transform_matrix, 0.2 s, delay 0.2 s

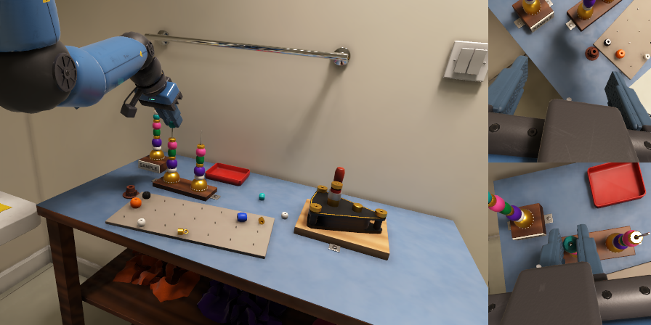R 595 -61 193, 64 3 -76, 5 -100 0, 19. L 464 120 239, 45 -45 -77, -70 -71 0, 94. Camera -67 -547 399, 86 35 -36, 41 -91 10
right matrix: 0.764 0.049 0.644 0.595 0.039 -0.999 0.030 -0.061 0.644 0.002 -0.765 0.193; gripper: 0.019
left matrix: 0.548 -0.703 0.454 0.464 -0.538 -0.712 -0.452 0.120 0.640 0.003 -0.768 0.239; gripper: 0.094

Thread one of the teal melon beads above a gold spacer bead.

right matrix: 0.764 0.050 0.643 0.595 0.039 -0.999 0.030 -0.061 0.644 0.002 -0.765 0.166; gripper: 0.000
left matrix: 0.548 -0.703 0.454 0.464 -0.538 -0.711 -0.452 0.120 0.640 0.003 -0.768 0.239
